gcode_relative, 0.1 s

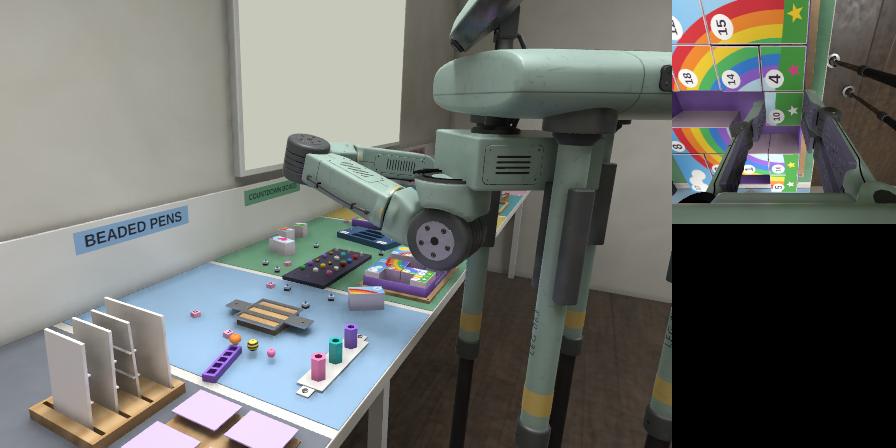R 118 -358 52, 0 0 -100, -81 58 0, 38. Base. Camera 505 747 460, -11 -96 -26, -99 11 1

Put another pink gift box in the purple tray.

G91 G1 X0.0 Y0.0 Z0.0 A0.0 B0.0 C0.0 S53.4
